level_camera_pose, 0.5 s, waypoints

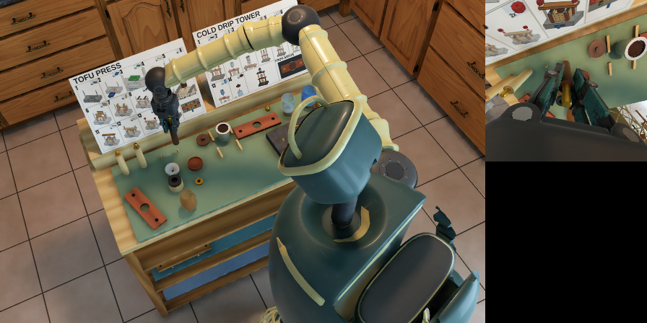R -338 1446 1118, 1 100 -2, 98 -1 -18, 20. Base. Camera 1627, -5 83 55, 100 6 0
R416862529501600498598499482020 B500500500

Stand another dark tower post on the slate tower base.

R463855531501600499593500537009
